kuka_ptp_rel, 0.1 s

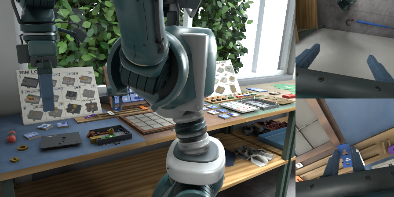R joints 73 81 -90 95 -95 73 -108, 397 -481 62, 0 -1 -100, 85 53 0, 25. L joints 18 128 4 137 133 -79 78, 252 299 319, -1 -1 -100, -64 76 0, 110. Torso joints 407. Base. Camera -84 737 452, 24 -94 -25, -97 -25 2

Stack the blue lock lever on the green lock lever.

R: PTP_REL {A1 -0.46, A2 -0.61, A3 0.29, A4 3.60, A5 -1.05, A6 0.49, A7 10.19}
R: GRIP(0.3)
